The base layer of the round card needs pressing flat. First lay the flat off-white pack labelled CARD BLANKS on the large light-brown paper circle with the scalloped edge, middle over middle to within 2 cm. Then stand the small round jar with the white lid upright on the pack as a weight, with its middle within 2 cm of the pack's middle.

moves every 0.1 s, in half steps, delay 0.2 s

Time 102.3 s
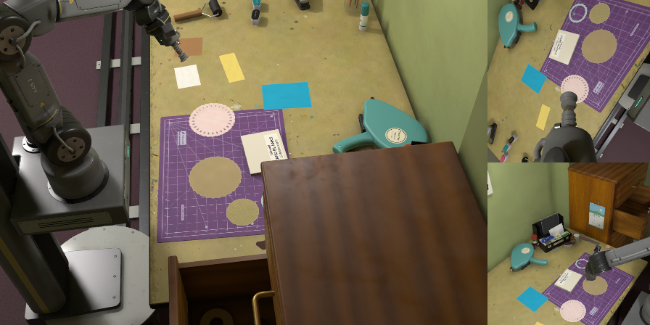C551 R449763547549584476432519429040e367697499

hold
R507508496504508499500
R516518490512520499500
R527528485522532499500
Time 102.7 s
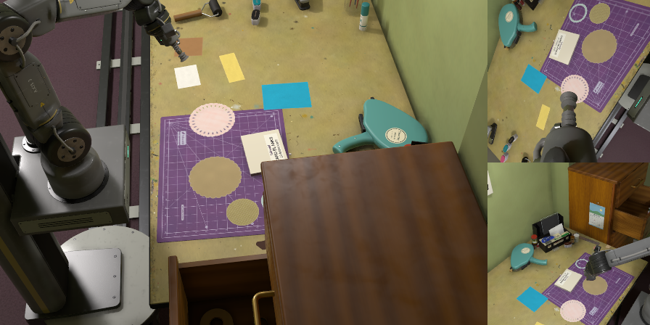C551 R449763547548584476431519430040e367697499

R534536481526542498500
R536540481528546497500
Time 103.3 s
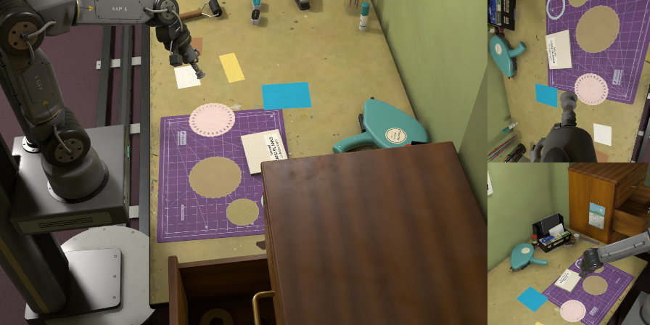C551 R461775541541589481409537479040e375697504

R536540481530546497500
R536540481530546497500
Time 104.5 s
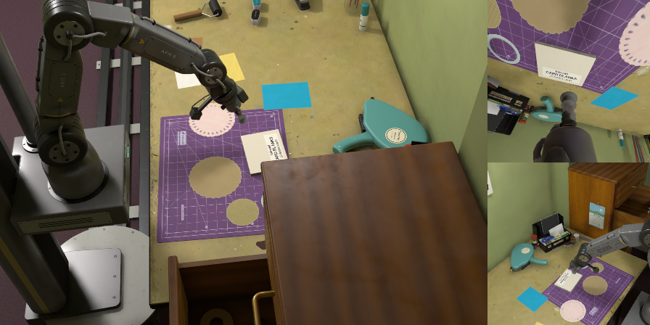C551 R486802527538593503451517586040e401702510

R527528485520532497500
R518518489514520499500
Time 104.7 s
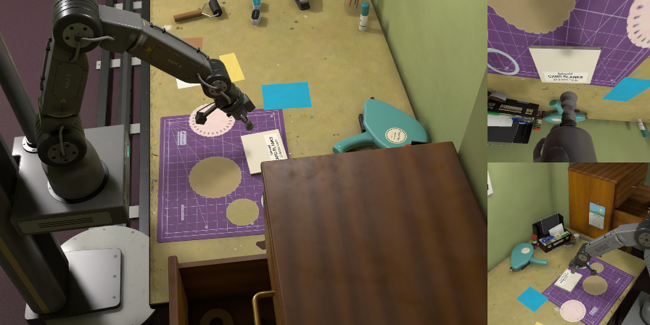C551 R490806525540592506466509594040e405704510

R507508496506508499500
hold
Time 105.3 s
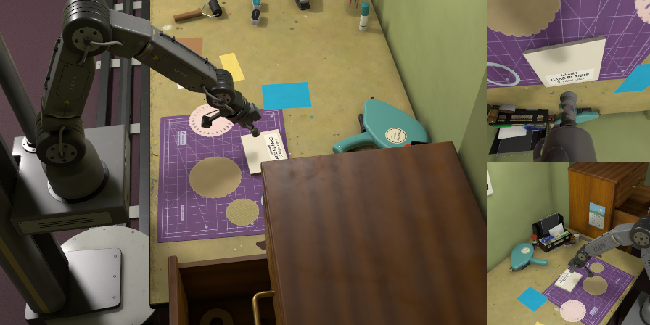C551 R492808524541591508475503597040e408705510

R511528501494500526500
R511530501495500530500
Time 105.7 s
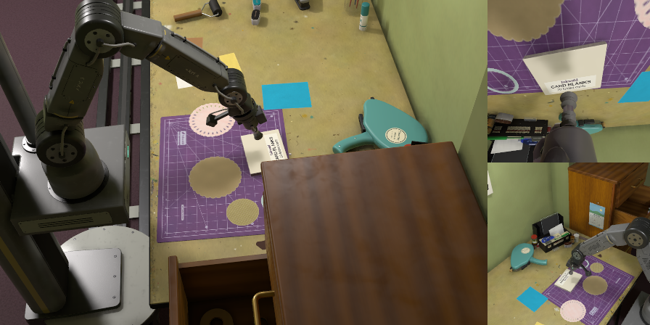C551 R494813525524597504475502597040e416709512

R511534503495500528500
R511536501496500524500
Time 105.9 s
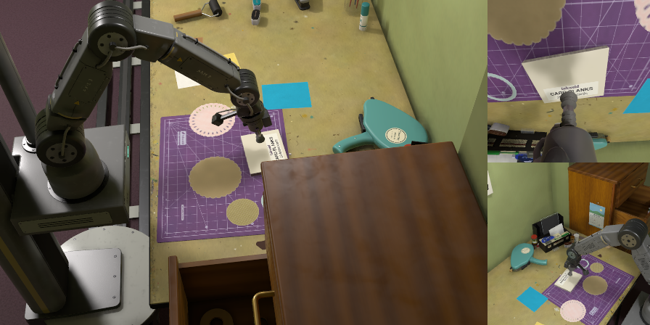C551 R495817525512599502475501597040e422713513

R508536500498500515500
R506534500
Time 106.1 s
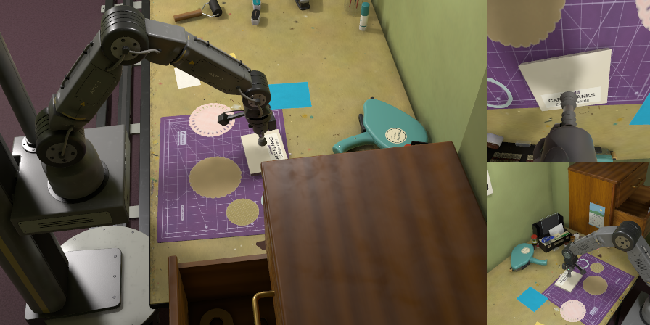C551 R496821525502600500475500597000e427718515

R504530501
R500526502
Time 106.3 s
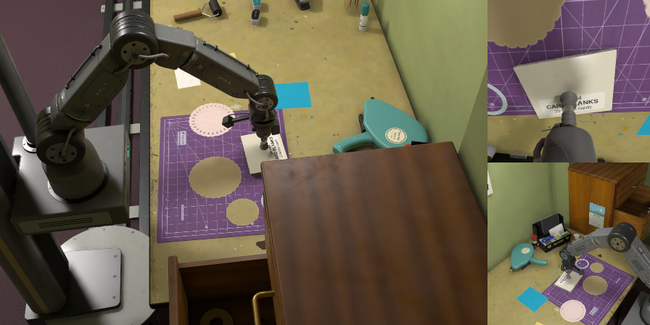C551 R497825525500600500475500597000e430720515

R500516500
hold
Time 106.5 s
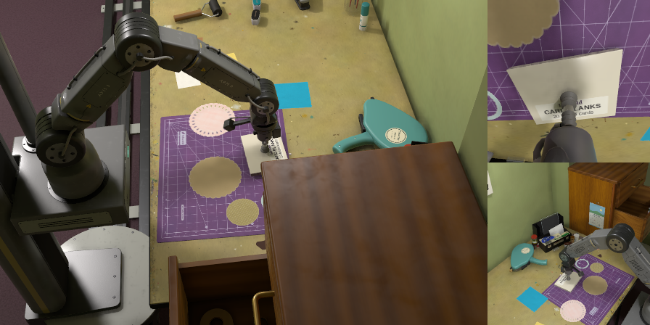C551 R497828525500600500475500597000e431722515

hold
R500492500
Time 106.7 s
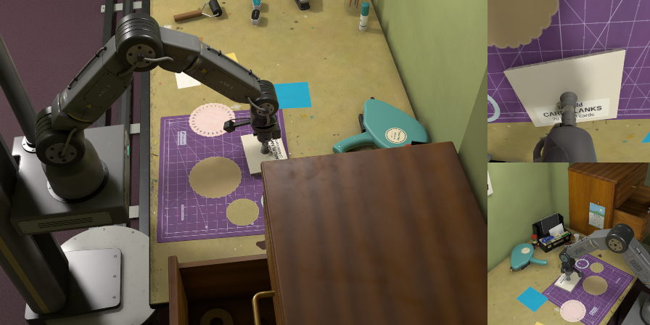C551 R497828525500600500475500597000e432722515

R498476500
R498460500
R493454496
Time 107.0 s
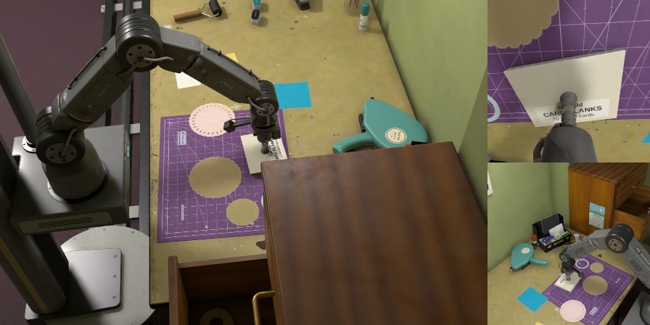C551 R497827525500600500475500597000e430721515

R476462485
R452474473
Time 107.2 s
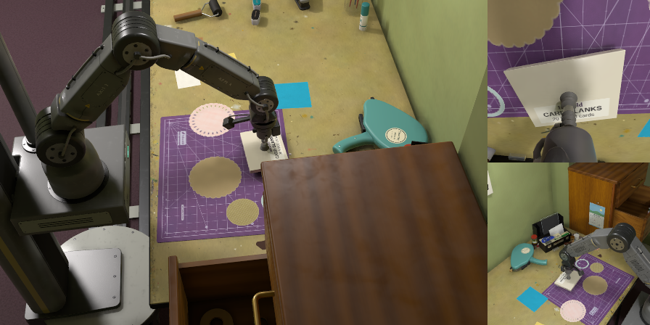C551 R497822525500600500475500597000e428718514

R431486462
R418494453
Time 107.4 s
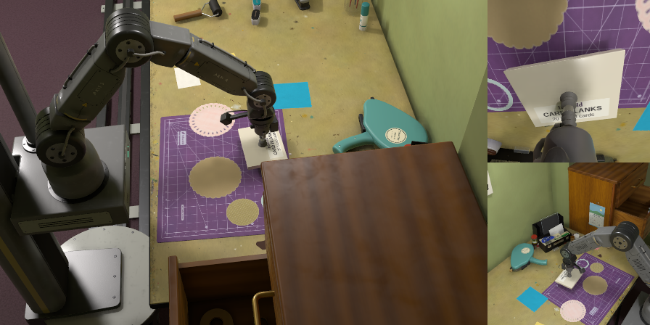C551 R493818523500600500475500597000e423714513

R413498450
R414504452
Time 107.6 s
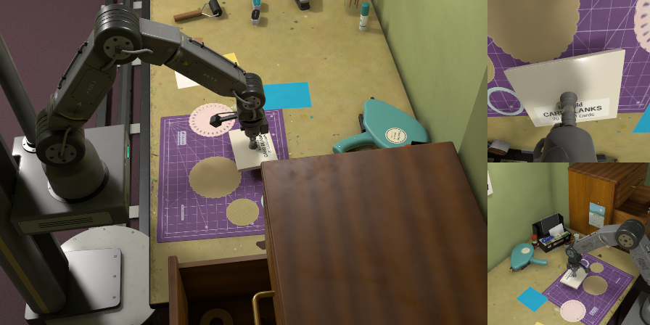C551 R485817518501600500475500597000e417710510

R426516459
R440526468
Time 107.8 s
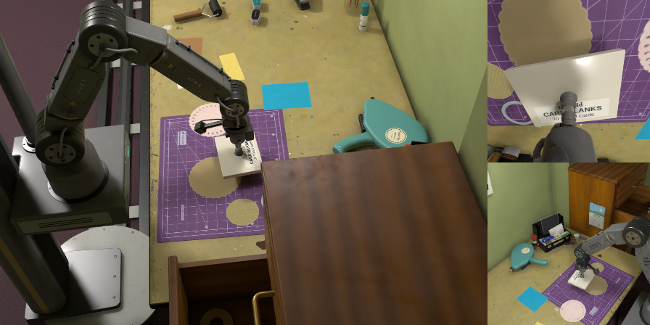C551 R475817513501600500475500597000e411706508

R462532479
R481534488
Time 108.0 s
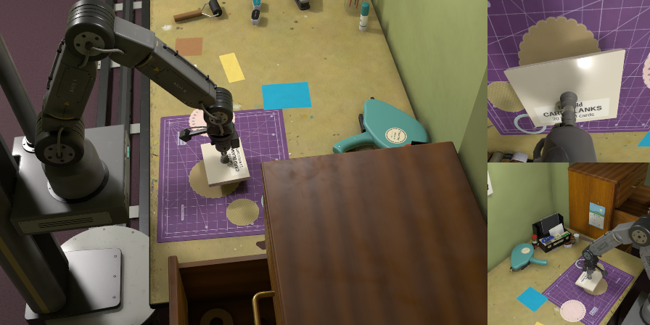C551 R468820508500600500475500597000e409705506

R493532496
R498524500
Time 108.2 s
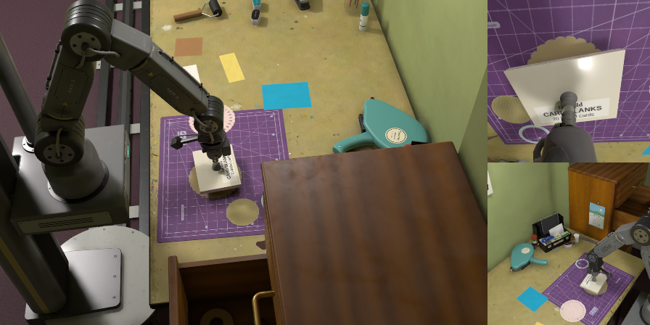C551 R464824506500600500475500597000e411706506

R500512500
R502502500500500500530
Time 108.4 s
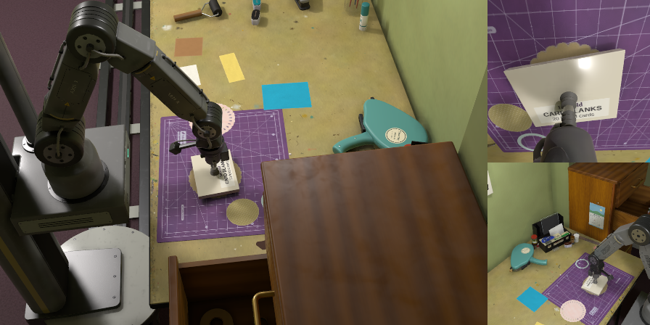C551 R463827506500600500475500597000e413707506

R500496500
R500492500
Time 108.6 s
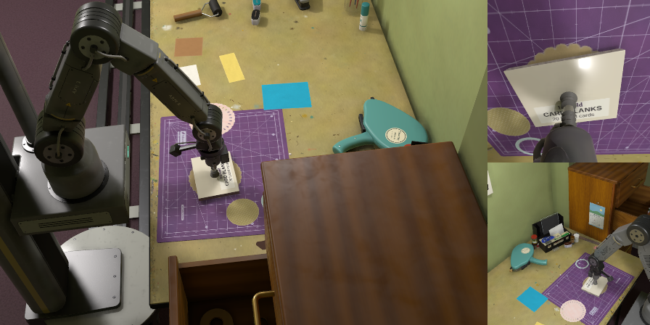C551 R463828506500600500475500597000e413707506

R500492500
hold
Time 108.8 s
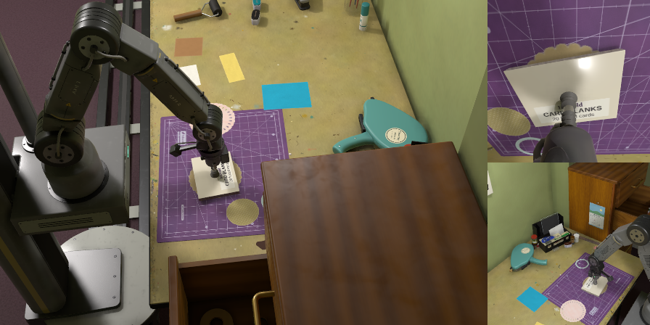C551 R463827506500600500475500597040e412707506

hold
hold
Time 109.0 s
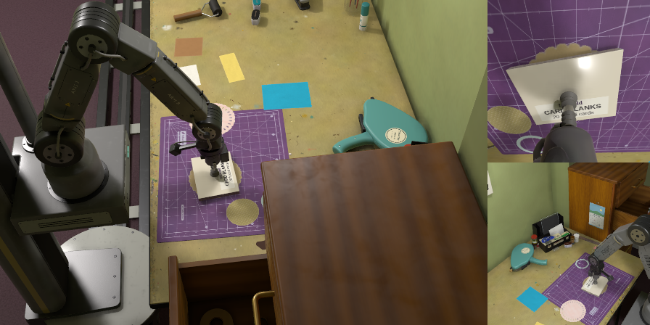C551 R464827506500600500475500597040e412707506

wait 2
R502482500
R506464500
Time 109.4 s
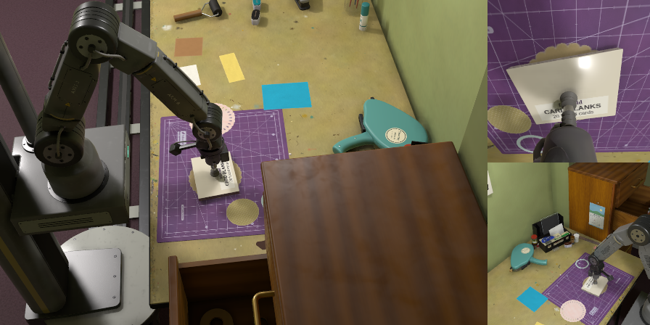C551 R464827506500600500475500597040e412707506

R520446499500500492500
R538436497500500485500
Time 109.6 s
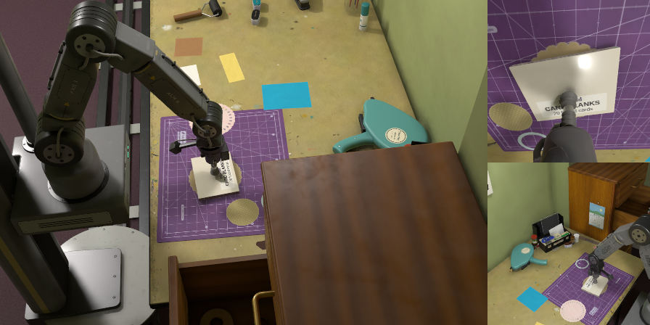C551 R464823506500600500475500597040e409705506

R558436494499500480500
R578446491499500473500
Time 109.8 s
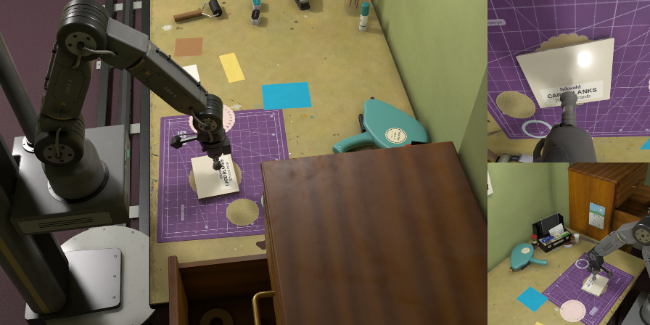C551 R468816506506600500475501597040e405703505

R589458492501500471500
R595466491500500469500
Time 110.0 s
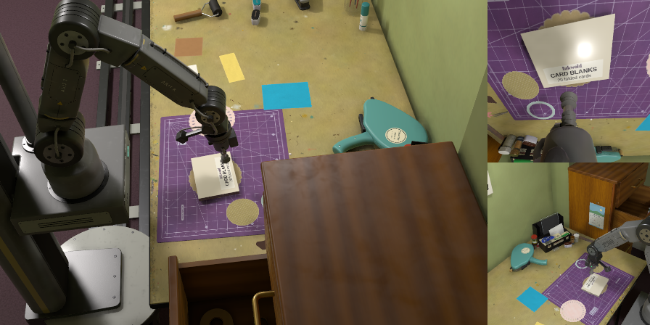C551 R474811505513599500475504597040e404703505

R598472490499500469500
R598476490499500471500
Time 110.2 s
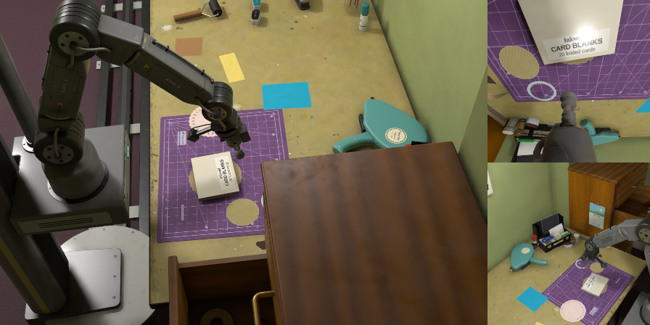C551 R484806504524597500476506597040e404703505

R599482492500500475500
R599488492499500482500
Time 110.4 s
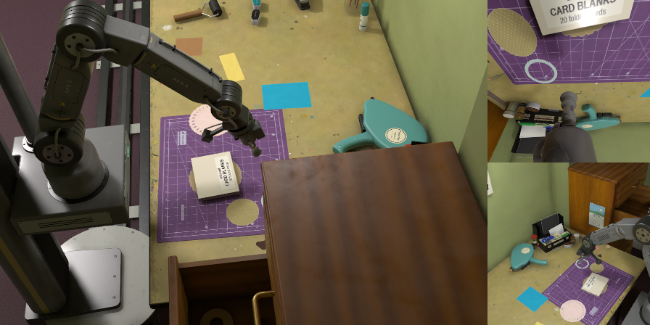C551 R498803503536593500476509597040e409705504

R601492491500500490500
R601494491499500494500
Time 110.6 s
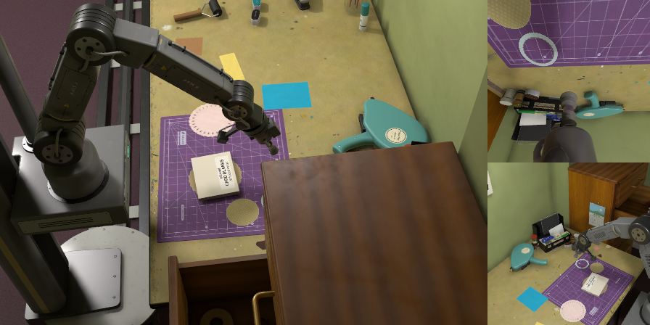C551 R509801502543590500477511597040e415708504

R597496490
R586498491499500496500
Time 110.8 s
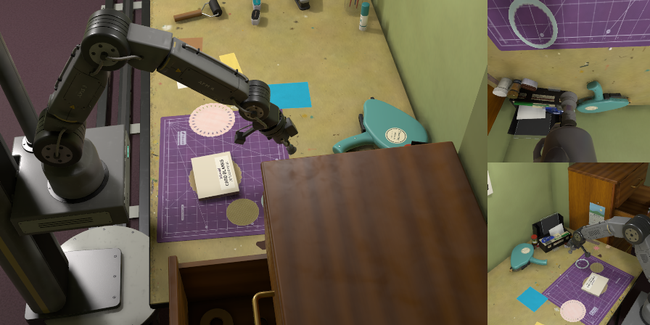C551 R520800501544590499477512597040e422713504

R565500494
R543500498
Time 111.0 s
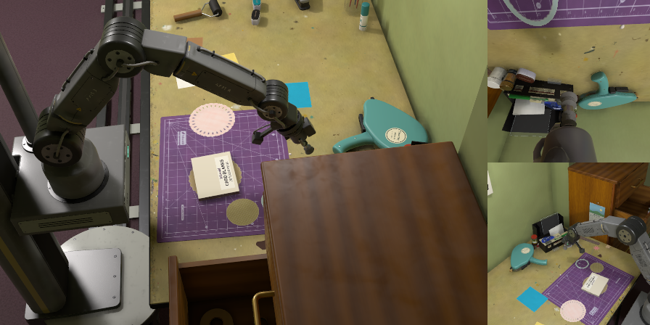C551 R528800500545589499478512597040e426715504

R520500497
hold
